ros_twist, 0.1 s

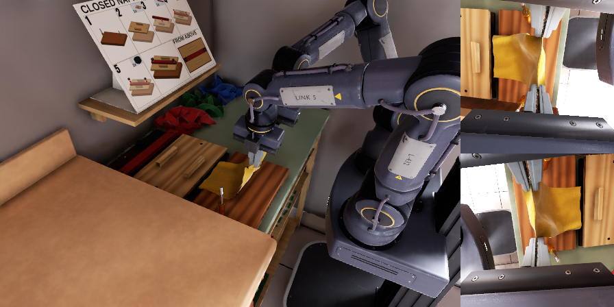R 373 112 181, 10 14 -98, 100 -3 10, 2. L 375 215 180, 9 -15 -98, -100 2 -10, 3. Base. Camera 161 797 680, 35 -71 -61, -89 -45 1

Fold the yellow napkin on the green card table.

right_twist: {linear: {x: -0.101, y: -0.001, z: -0.098}, angular: {x: 0.08, y: 0.18, z: -0.02}}
right_gripper: {position: 0.003}
left_twist: {linear: {x: -0.103, y: 0.008, z: -0.107}, angular: {x: 0.00, y: 0.17, z: 0.01}}
left_gripper: {position: 0.002}
cmd_vel: {linear: {x: 0.000, y: 0.000}, angular: {z: 0.00}}
